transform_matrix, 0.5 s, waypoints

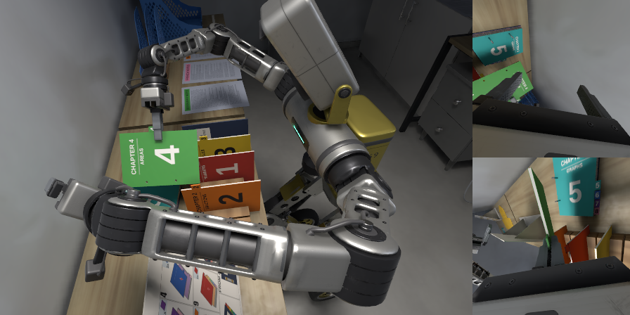R 487 -79 235, 14 68 -72, -12 -71 -69, 3. L 600 163 331, 53 -69 -49, 64 -6 77, 110. Base. Camera 382 503 728, -12 -67 -74, -97 23 -5
right matrix: 0.983 -0.118 0.138 0.487 -0.181 -0.712 0.678 -0.079 0.018 -0.692 -0.722 0.235; gripper: 0.003
left matrix: 0.561 0.637 0.528 0.600 0.718 -0.056 -0.694 0.163 -0.413 0.768 -0.489 0.331; gripper: 0.110
base: 0.000 0.000 0.000

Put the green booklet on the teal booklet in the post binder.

right matrix: 0.977 -0.084 0.197 0.549 -0.214 -0.415 0.884 -0.096 0.008 -0.906 -0.423 0.199; gripper: 0.000
left matrix: 0.563 0.638 0.526 0.600 0.716 -0.059 -0.695 0.164 -0.412 0.768 -0.490 0.331
